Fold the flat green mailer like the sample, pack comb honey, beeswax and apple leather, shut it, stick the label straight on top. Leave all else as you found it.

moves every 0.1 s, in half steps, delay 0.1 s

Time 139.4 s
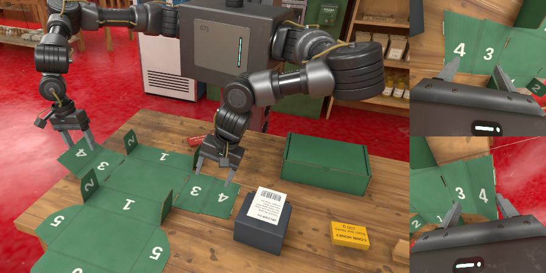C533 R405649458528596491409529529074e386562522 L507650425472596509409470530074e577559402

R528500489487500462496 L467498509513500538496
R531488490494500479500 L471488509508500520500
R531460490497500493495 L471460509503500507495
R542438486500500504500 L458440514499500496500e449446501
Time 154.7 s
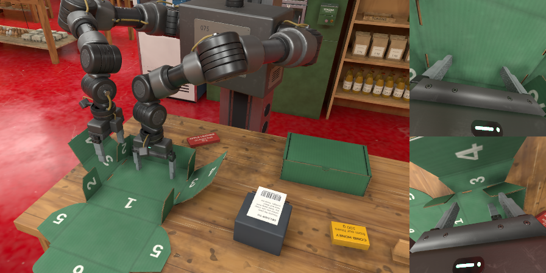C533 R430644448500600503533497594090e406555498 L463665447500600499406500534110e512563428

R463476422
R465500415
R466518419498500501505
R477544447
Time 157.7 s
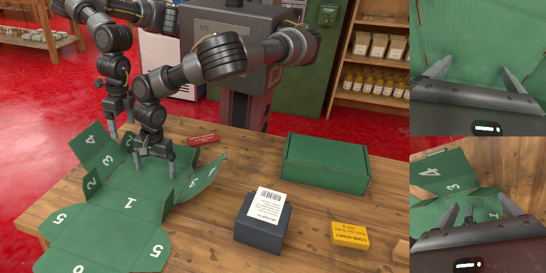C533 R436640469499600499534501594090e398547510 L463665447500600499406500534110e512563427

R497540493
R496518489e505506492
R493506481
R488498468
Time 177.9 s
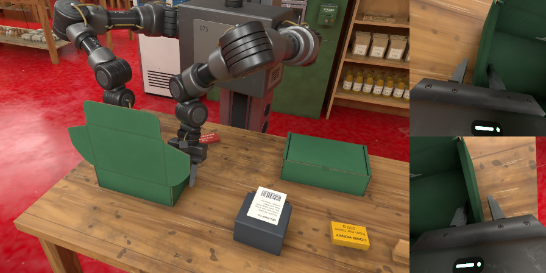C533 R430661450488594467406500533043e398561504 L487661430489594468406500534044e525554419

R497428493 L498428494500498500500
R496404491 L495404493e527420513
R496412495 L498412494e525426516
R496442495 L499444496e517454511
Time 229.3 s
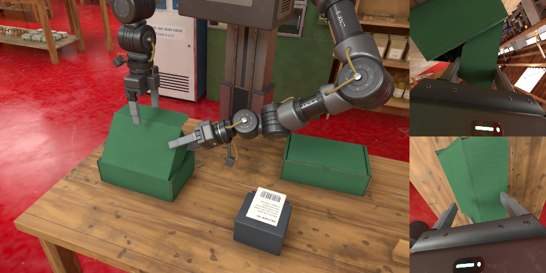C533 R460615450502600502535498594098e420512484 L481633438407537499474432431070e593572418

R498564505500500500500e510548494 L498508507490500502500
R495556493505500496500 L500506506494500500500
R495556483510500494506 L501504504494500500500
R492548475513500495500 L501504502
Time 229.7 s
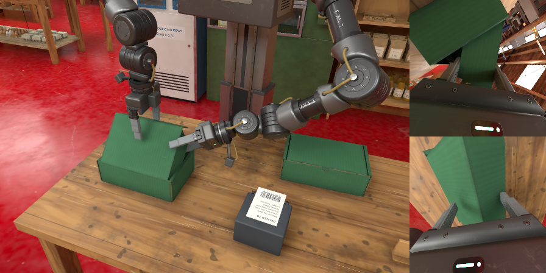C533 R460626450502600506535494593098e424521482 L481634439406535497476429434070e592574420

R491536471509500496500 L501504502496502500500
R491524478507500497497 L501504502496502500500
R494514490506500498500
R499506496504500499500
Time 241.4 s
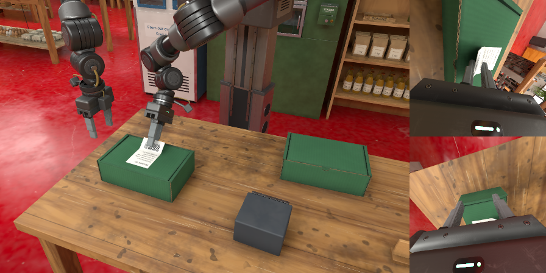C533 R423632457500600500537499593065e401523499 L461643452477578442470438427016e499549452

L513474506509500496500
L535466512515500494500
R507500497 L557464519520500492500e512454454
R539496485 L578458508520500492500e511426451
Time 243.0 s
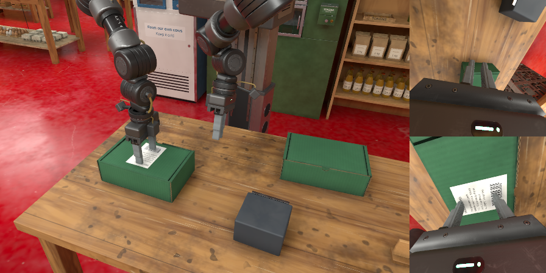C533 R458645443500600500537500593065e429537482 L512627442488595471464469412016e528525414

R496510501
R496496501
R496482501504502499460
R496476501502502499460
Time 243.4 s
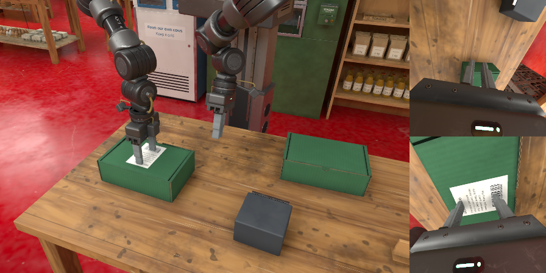C533 R458645443500600499537501593065e429537482 L512627443489595471464468412016e528525414

R500480504502500499460
R501492504502500499460
R500504500500500500465
R499516498
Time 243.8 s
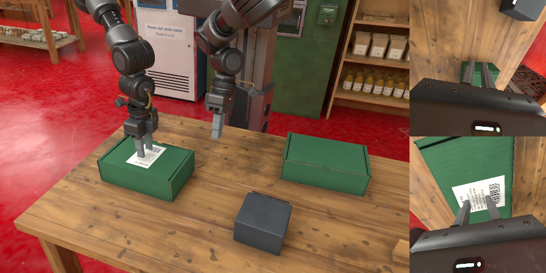C533 R458642444500600500537500593027e428535482 L511627443489595471464469412016e527525414

R499522498
R500522500
R501516502
R501510502
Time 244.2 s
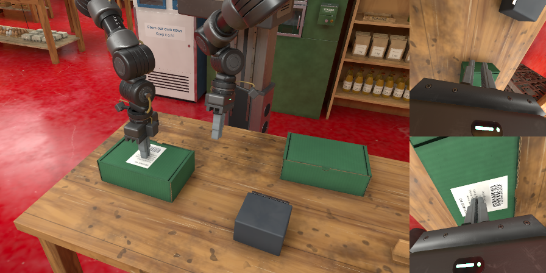C533 R458646443500600500537500593003e429538482 L511627442489595471464469412016e527525414

R501506502
R501486502e499482496
R501468502
R500468500
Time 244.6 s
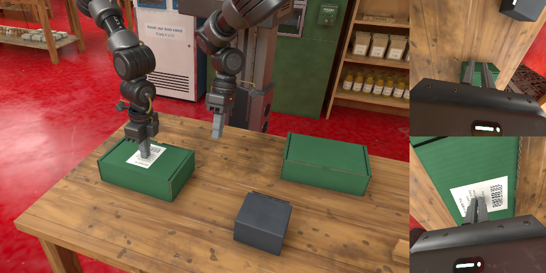C533 R458645444500600500537500593003e428537482 L511627443489595471464469412016e528525414

R501484502
hold
hold
hold
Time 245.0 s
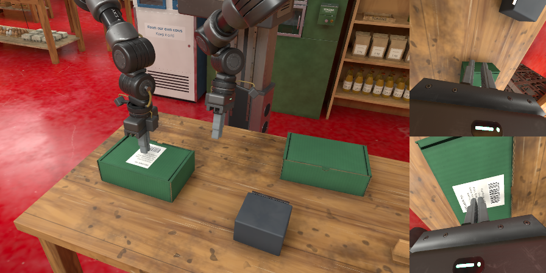C533 R458641444500600500537500593003e427534482 L511627443489595471464469412016e528525414

hold
R480460508500500500540 L500494500500500500540
R456424519500500500540 L500490500500500500540
R425418529500500500540 L498492501500500500540
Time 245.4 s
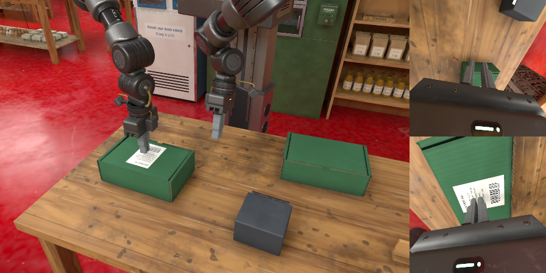C533 R457639444500600500537500593003e426532482 L511627442489595471464469412016e528524414

R408442538500500500540 L499496503500500500537
R396462541500500500537e422456552
R392472542e426458557
R392480542
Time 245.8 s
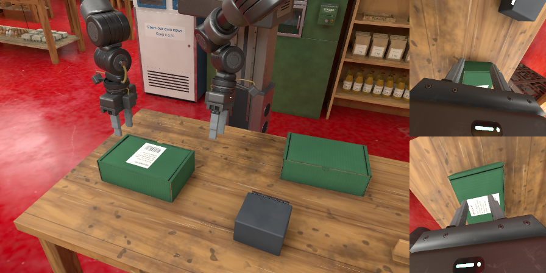C533 R439626451500600499537501593052e410520491 L511626443489595471464469412060e528524414

R393484544
R391488545
R396494543e444504567
R431496527e462510547
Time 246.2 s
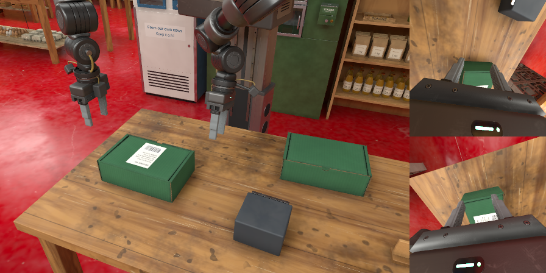C533 R418622460500600500537500593060e396515504 L511626442489595471464469412060e528523414

R474500510
R500500500
hold
hold
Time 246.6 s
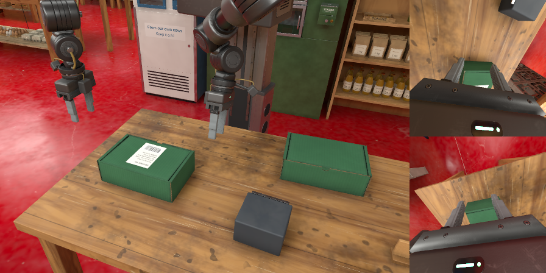C533 R409622463500600500537500593060e391517510 L511626443489595471464469412060e528524414

hold
hold
R498500501 L497500503
hold
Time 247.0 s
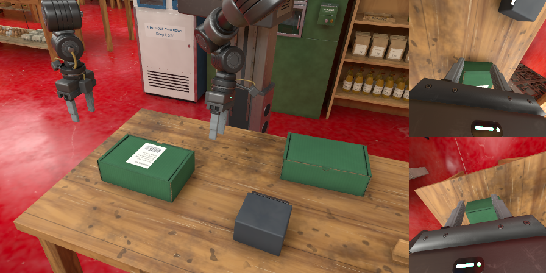C533 R409622463500600500537500593060e392517510 L511626443489595471464469412060e528524414

hold
hold
hold
hold
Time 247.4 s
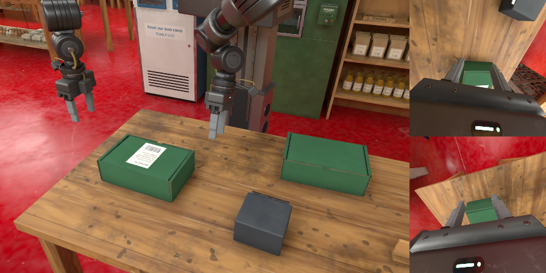C533 R409622463500600500537500593060e392517510 L511626443489595471464469412060e527524414

hold
hold
hold
hold
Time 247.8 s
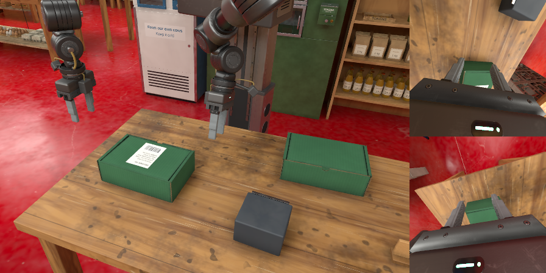C533 R409622463500600500537500593060e392517510 L511626443489595471464469412060e527524414

hold
hold
hold
hold
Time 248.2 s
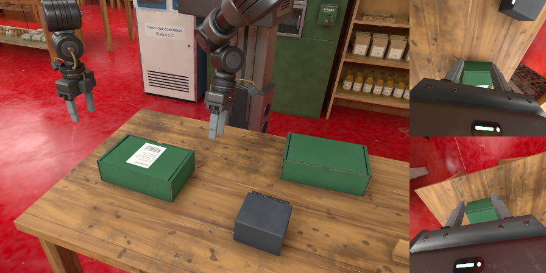C533 R409622463500600500537500593060e392517510 L511626443489595471464469412060e527524414

done
